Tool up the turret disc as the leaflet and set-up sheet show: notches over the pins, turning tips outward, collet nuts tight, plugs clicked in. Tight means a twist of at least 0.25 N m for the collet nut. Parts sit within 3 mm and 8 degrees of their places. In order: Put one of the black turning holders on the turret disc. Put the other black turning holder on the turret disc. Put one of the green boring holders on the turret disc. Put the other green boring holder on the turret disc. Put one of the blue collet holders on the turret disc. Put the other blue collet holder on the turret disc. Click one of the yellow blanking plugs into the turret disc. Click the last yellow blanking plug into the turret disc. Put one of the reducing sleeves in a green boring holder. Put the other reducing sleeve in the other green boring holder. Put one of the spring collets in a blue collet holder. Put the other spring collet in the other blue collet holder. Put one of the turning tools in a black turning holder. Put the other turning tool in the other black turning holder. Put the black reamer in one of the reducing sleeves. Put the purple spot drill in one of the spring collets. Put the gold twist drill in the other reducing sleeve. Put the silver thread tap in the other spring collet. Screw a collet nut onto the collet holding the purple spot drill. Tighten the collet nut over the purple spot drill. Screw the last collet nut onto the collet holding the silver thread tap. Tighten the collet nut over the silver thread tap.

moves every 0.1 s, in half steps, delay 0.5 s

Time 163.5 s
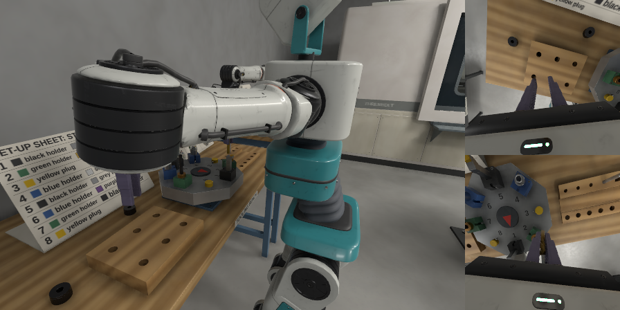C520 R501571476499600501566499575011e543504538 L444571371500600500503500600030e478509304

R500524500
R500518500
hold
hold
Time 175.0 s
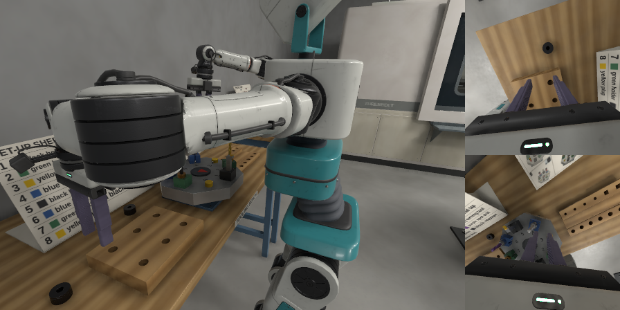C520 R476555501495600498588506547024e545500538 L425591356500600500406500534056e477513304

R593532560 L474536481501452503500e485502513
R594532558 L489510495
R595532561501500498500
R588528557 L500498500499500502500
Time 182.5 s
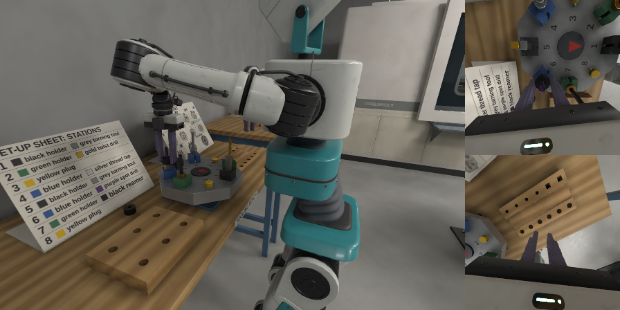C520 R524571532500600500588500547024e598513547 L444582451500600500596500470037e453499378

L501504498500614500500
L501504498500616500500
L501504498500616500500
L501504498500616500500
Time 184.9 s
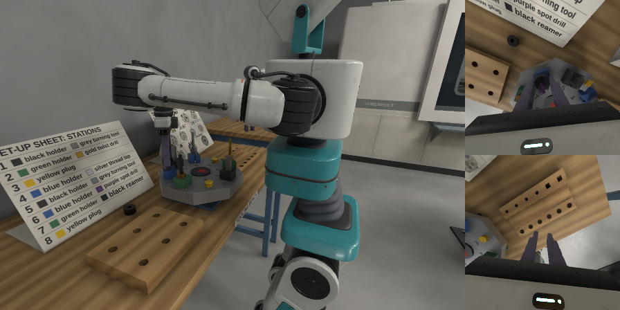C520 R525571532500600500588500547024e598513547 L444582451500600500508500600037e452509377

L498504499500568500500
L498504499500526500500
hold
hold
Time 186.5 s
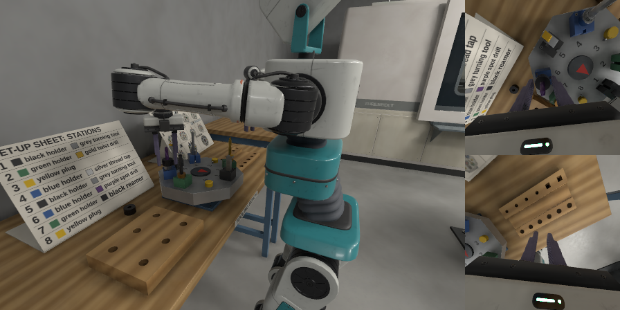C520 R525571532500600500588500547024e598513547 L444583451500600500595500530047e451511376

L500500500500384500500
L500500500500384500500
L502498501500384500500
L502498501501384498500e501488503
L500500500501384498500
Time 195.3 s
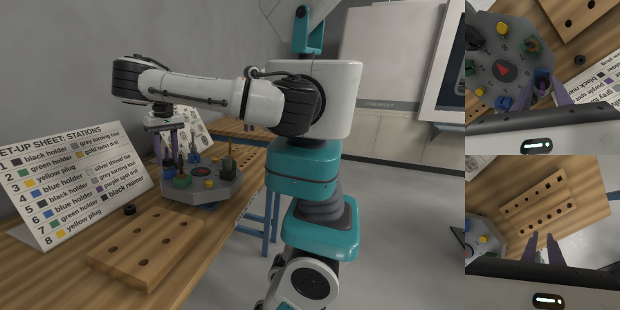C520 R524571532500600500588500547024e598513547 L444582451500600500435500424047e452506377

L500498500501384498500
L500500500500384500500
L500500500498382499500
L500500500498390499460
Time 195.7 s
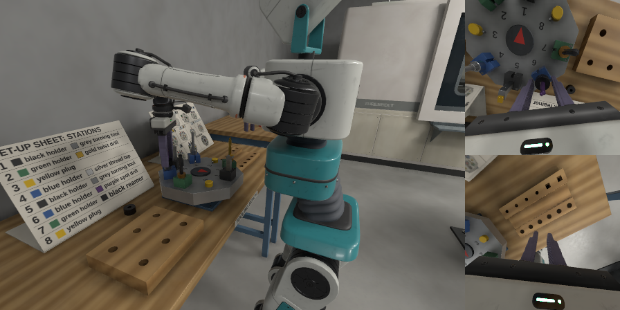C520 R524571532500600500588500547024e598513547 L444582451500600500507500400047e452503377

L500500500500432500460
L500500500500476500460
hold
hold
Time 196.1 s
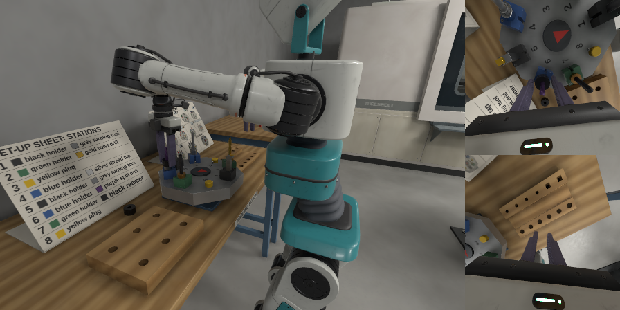C520 R525571532500600500588500547024e598513547 L444582451500600500588500452047e453501378

L500500500500502500490
L500500500500502500490
L500500500500500500490
hold
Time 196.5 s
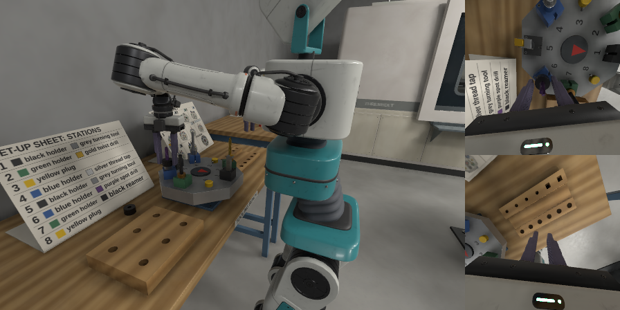C520 R525571532500600500588500547024e598513547 L444582451500600500598500481041e453500378

hold
hold
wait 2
L502500501500550500500e500500500
L502500501500600500500
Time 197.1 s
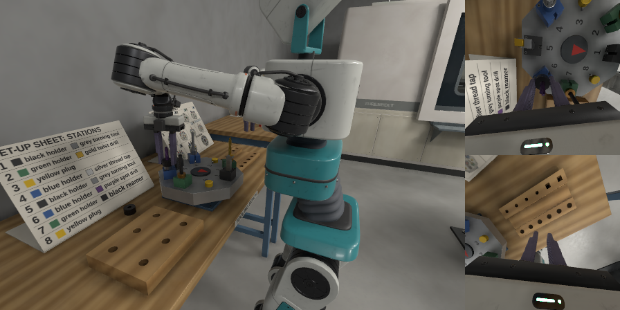C520 R524571532500600500588500547024e598513547 L444582451500600500598500480037e453500378

L502500501500616500500
L500500500500616500500
L501500498500616500500
L501500498500618500500
L501500498500618500500
L501500498500616500500
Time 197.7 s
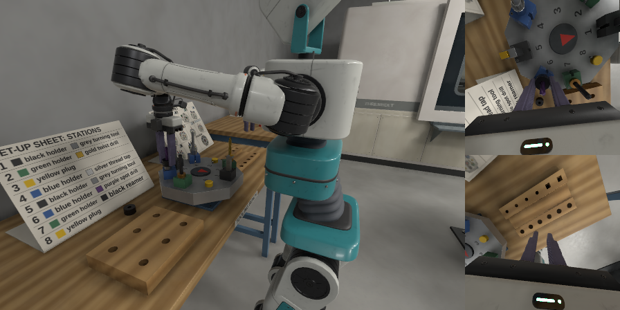C520 R524571532500600500588500547024e598513547 L444582451500600500578500437037e453501378

L501500498500616500500e500500496
L501500498500618500500
L501500498500618500500
L501500498500618500500
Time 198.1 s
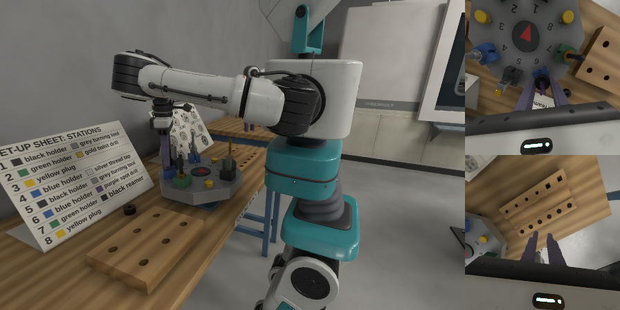C520 R524571532500600500588500547024e598513547 L444582451500600500490500401037e452505377

L501500498500618500500
L501500498500616500500
L501500498500616500500
L499500497500618500500
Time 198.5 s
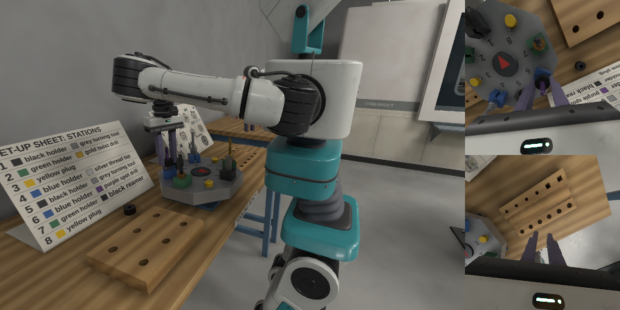C520 R524571532500600500588500547024e598513547 L444582452500600500416500445037e452506377

L499500497500618500500
L499500497500616500500
L499500497500616500500e500498500
L499500497500618500500
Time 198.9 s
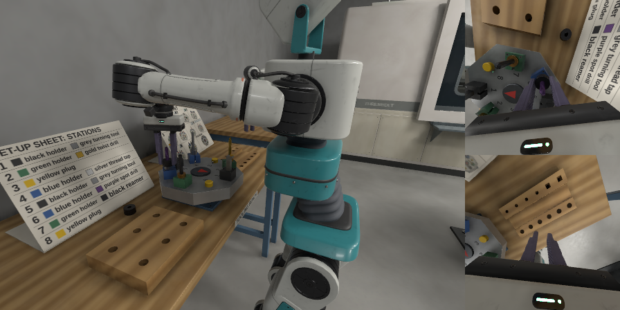C520 R524571532500600500588500547024e598513547 L444582452500600500402500520037e452507377

L498500499500618500500
L498500499500618500500
L498500499500616500500
L500500500500616500500
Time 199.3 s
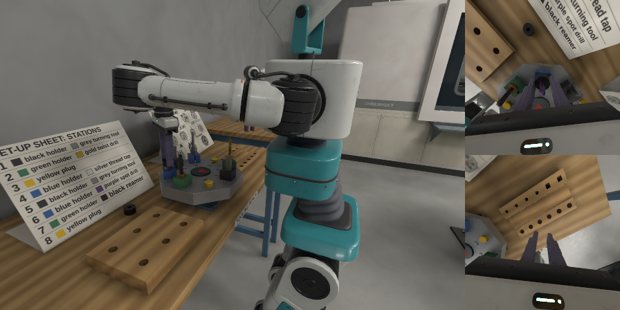C520 R525571532500600500588500547024e598513547 L444582451500600500464500593037e452509377

L500500500502618501500
L500500500502610501515
L500500500500568500510
L500500500500524500500
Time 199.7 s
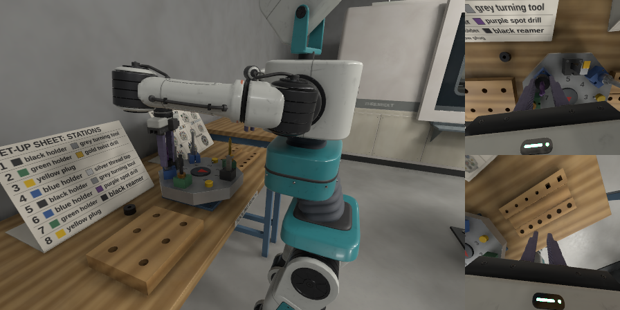C520 R525571532500600500588500547024e598513547 L444582451500600500550500587037e451510377

hold
hold
hold
hold
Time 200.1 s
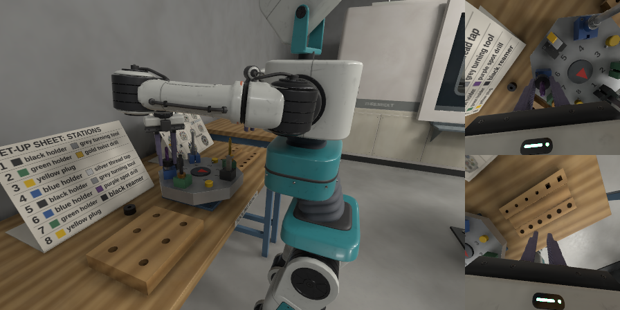C520 R524571532500600500588500547024e597513547 L444583451500600500594500534037e451511377

hold
L500500500500452500500
L500500500500402500500e501488498
L500500500500386500500
L500500500500386500500
L500500500500384500500
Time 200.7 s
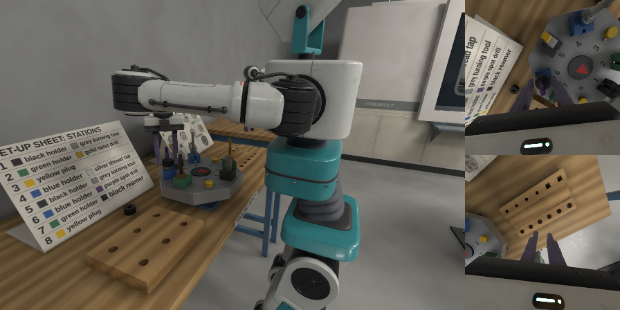C520 R524571532500600500588500547024e597513547 L444582451500600500596500530047e451511377

L500500500501384498500
L500500500501384498500
L500500500500384500500
L500500500500384500500
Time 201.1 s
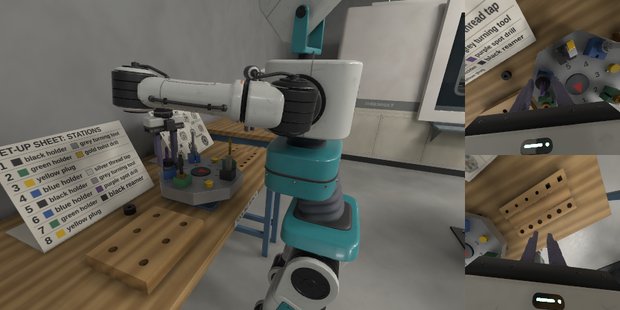C520 R525571532500600500588500547024e598513547 L444583451500600500555500583047e452510377

L500500500500386500500
L500500500500386500500e502486501
L500500500500384500500
L500500500500384500500
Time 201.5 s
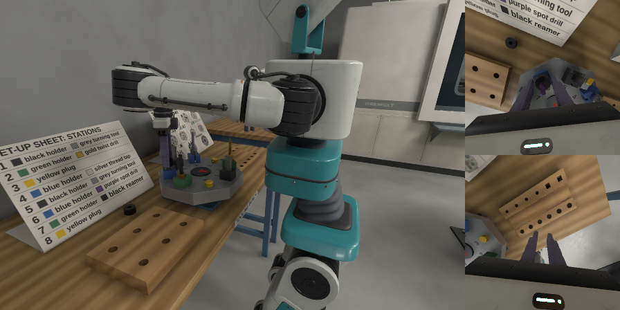C520 R525571532500600500588500547024e598513547 L444583451500600500481500598047e452509377

L500500500501384498500
L500500500501386498500
L498500499500394500460
L500500500500432500460
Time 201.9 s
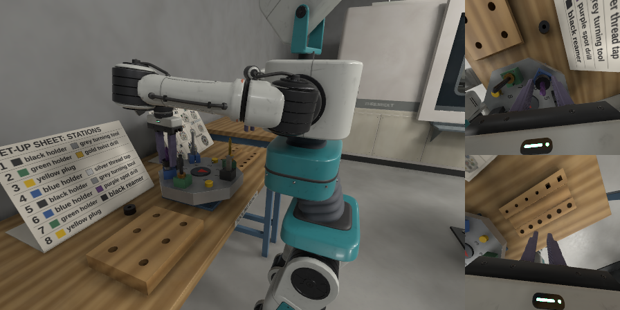C520 R524571532500600500588500547024e598513547 L444583451500600500413500549047e452508377

L502500501500476500460
hold
L500500500500500500490
L500500500500500500490
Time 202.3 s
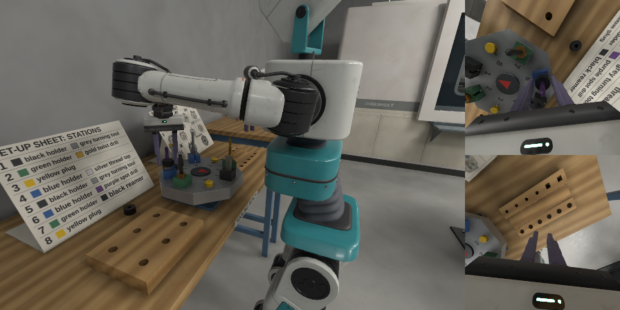C520 R524571532500600500588500547024e598513547 L444583451501600500411501455047e452506377

L500500500500500500490
hold
hold
hold
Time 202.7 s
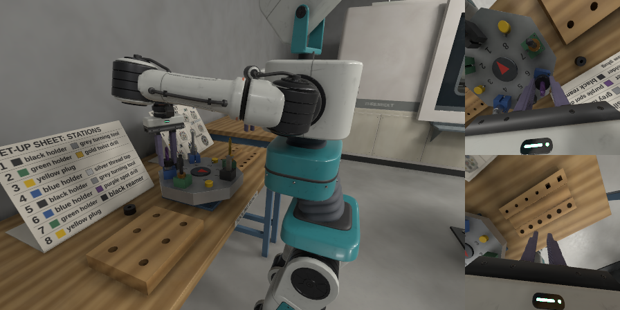C520 R524571532500600500588500547024e598513547 L444583451500600500422501438037e452506377

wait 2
L500500500500546500500
L500500500499590502500
L500500500499606502500
L500500500500606500500
L500500500500606500500e500500500
L501500498502606501500
L501500498502606501500
L500500500499606502500
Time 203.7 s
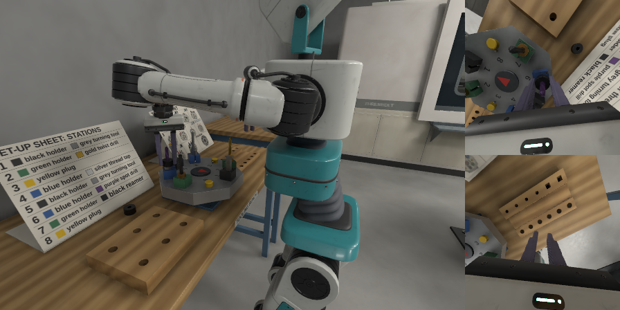C520 R524571532500600500588500547024e598513547 L444583451500600500401500487037e452507377

L500500500499608502500
L500500500500608500500
L501500498500606500500
L501500498502608501500
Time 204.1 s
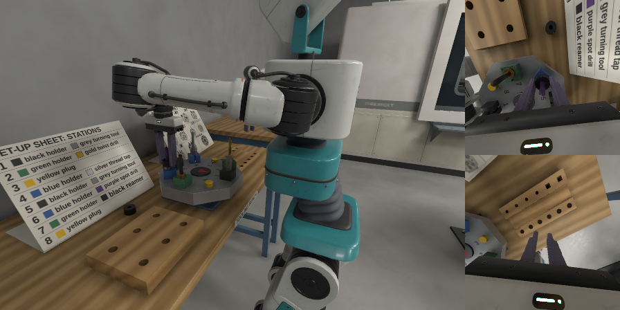C520 R524571532500600500588500547024e598513547 L444583451501600500416500554037e452508377

L502500496503612499500
L501500498500604500500
L501502498500564500490
L502502496500526500490e500494500
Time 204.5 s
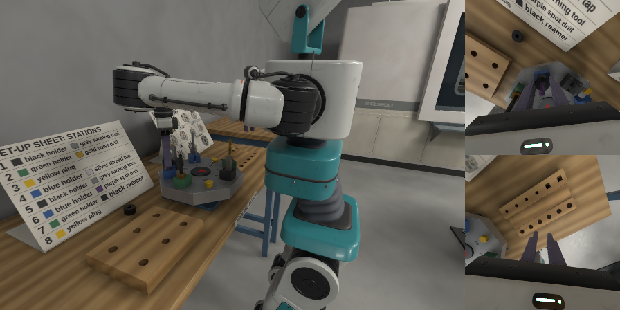C520 R524571532500600500588500547024e598513547 L444583452500600499480501598037e452509377

L499502497500508500490
L499502497500504500490
L499502497500504500490
hold
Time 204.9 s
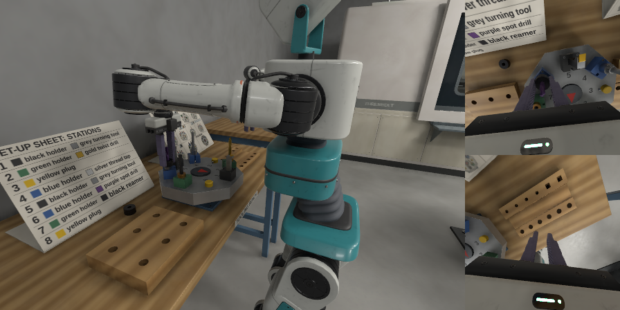C520 R525571532500600500588500547024e598513547 L444583452500600500553500585037e451511377

hold
L499502497500528500500
L499502497500546500500
L499502497500536500500
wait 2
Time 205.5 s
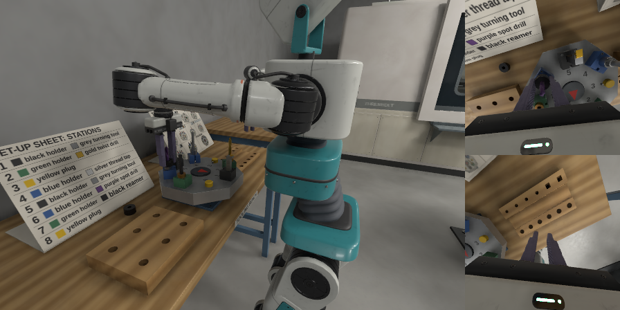C520 R525571532500600500588500547024e598513547 L444583452500600500554500584037e452510377

L499502497500504500515
hold
hold
hold
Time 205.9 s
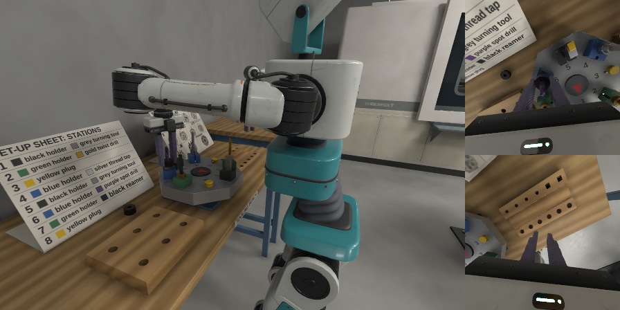C520 R525571532500600500588500547024e598513547 L444583451500600500571500571037e451510377

L500500500500500500500
hold
hold
L499452502500484500504
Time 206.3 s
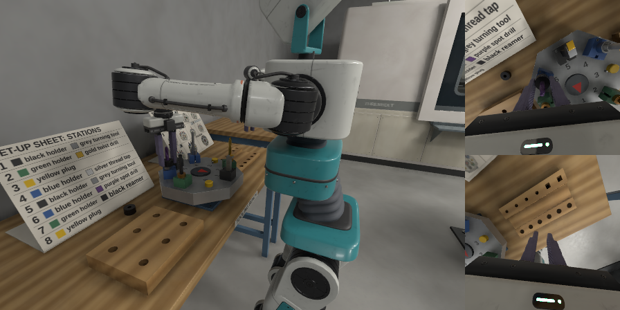C520 R524571532500600500588500547024e598513547 L444583451500600500572500570052e451510376

L499404502500464500500
L500386500500448500500
L496398494500438500500
L474438475500432500500
L452486453498430499500
L441534443499432497500
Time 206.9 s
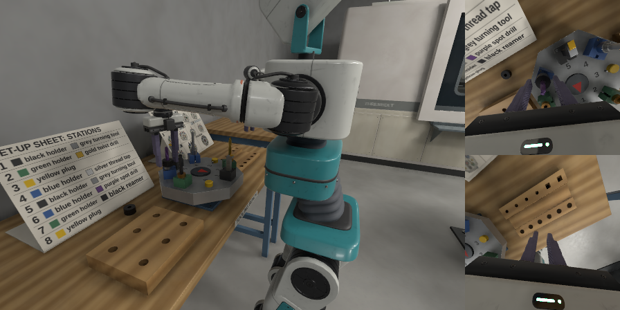C520 R524571532500600500588500547024e598513547 L443576451500600500565500576056e452505376

L439564442500432500500
L440576445500432500500e493528455
L442576446500432500500
L443576447500432500500
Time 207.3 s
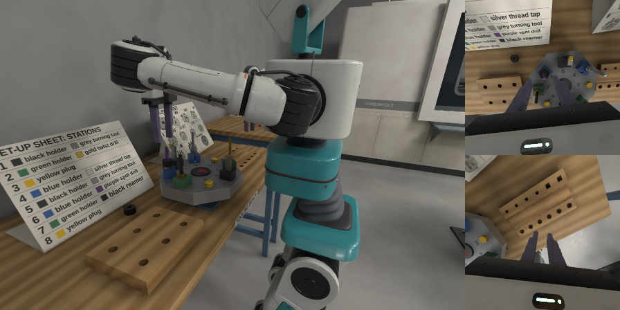C520 R525571532500600500588500547024e598513547 L441558449499600501530500595056e453499375

L448582451500432500500
L458592462500432500500
L473600474499434502500
L485606489499438502500
